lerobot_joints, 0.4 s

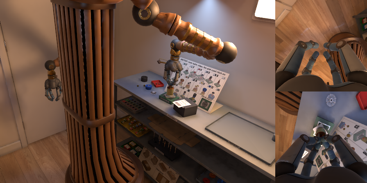R joints 48 70 -112 122 61 -84 99, 494 -125 941, -1 0 -100, 95 -32 -1, 4, tips 0 -12 176, 12 -2 177, 8 11 176, -11 1 176. L joints 44 44 127 102 -35 -76 20, -115 558 702, 0 0 -100, 98 17 0, 30, tips 0 25 179, 24 0 179, 0 -25 179, -25 0 179. Torso joints 484. Base. Camera -652 -1023 1589, 60 66 -45, 76 -65 5
{"right_j1.pos": 47.6, "right_j2.pos": 69.6, "right_j3.pos": -112.1, "right_j4.pos": 122.0, "right_j5.pos": 61.1, "right_j6.pos": -83.5, "right_j7.pos": 98.8, "right_grip.pos": 2, "right_thumb_x.pos": 0.0, "right_thumb_y.pos": -12.1, "right_thumb_z.pos": 176.2, "right_index_x.pos": 12.1, "right_index_y.pos": -1.8, "right_index_z.pos": 176.7, "right_middle_x.pos": 7.9, "right_middle_y.pos": 11.5, "right_middle_z.pos": 176.1, "right_ring_x.pos": -11.0, "right_ring_y.pos": 1.3, "right_ring_z.pos": 175.7, "left_j1.pos": 44.3, "left_j2.pos": 43.5, "left_j3.pos": 126.6, "left_j4.pos": 102.0, "left_j5.pos": -34.8, "left_j6.pos": -75.6, "left_j7.pos": 19.8, "left_grip.pos": 15, "left_thumb_x.pos": 0.0, "left_thumb_y.pos": 25.0, "left_thumb_z.pos": 178.6, "left_index_x.pos": 24.5, "left_index_y.pos": 0.0, "left_index_z.pos": 178.9, "left_middle_x.pos": 0.0, "left_middle_y.pos": -24.8, "left_middle_z.pos": 179.0, "left_ring_x.pos": -24.8, "left_ring_y.pos": 0.0, "left_ring_z.pos": 179.0, "t1.pos": 484.2, "forward.pos": 0.0, "left.pos": 0.0, "turn_left.pos": 0.0}

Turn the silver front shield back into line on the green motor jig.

{"right_j1.pos": 48.2, "right_j2.pos": 68.2, "right_j3.pos": -111.4, "right_j4.pos": 121.9, "right_j5.pos": 60.6, "right_j6.pos": -85.1, "right_j7.pos": 104.0, "right_grip.pos": 0, "right_thumb_x.pos": 1.0, "right_thumb_y.pos": -9.1, "right_thumb_z.pos": 175.2, "right_index_x.pos": 5.8, "right_index_y.pos": -0.5, "right_index_z.pos": 173.1, "right_middle_x.pos": 0.1, "right_middle_y.pos": 6.6, "right_middle_z.pos": 172.9, "right_ring_x.pos": -6.3, "right_ring_y.pos": 0.0, "right_ring_z.pos": 173.4, "left_j1.pos": 44.2, "left_j2.pos": 43.5, "left_j3.pos": 126.6, "left_j4.pos": 102.0, "left_j5.pos": -34.8, "left_j6.pos": -75.5, "left_j7.pos": 19.9, "left_grip.pos": 15, "left_thumb_x.pos": 0.0, "left_thumb_y.pos": 24.5, "left_thumb_z.pos": 179.4, "left_index_x.pos": 24.5, "left_index_y.pos": 0.0, "left_index_z.pos": 179.2, "left_middle_x.pos": 0.0, "left_middle_y.pos": -24.5, "left_middle_z.pos": 179.2, "left_ring_x.pos": -24.4, "left_ring_y.pos": 0.0, "left_ring_z.pos": 179.2, "t1.pos": 484.2, "forward.pos": 0.1, "left.pos": 0.1, "turn_left.pos": 0.0}
